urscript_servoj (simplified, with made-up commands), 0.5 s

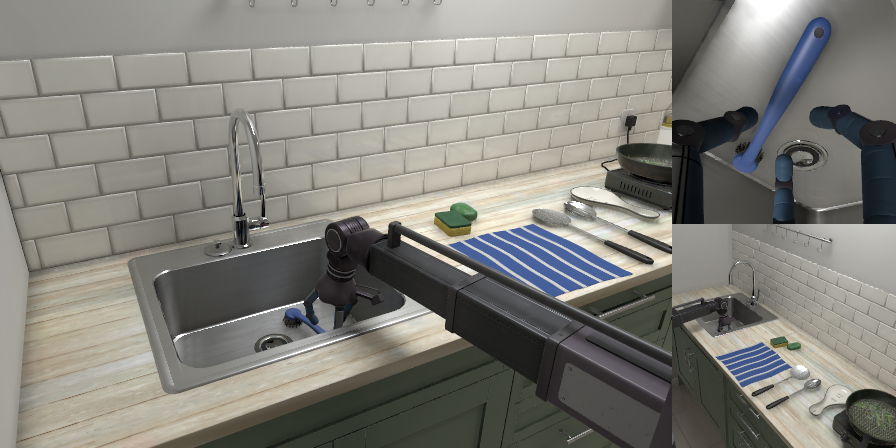R joints -55 145 170 1 -77 -95, 505 670 802, 11 20 -97, -87 49 0, 53, tips 0 -35 146, 30 17 146, -30 17 147. Torso joints 562. Camera -398 361 1483, 87 28 -41, 31 -95 0
servoj([-0.9676, 0.145, 0.170, 0.0211, -1.3456, -1.6624])
rq_move(160)
set_thumb([0.000, -0.035, 0.146])
set_index([0.030, 0.017, 0.146])
set_middle([-0.030, 0.017, 0.147])
set_torso([0.562])

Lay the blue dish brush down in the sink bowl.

rq_move(161)
set_thumb([0.000, -0.034, 0.146])
set_torso([0.620])
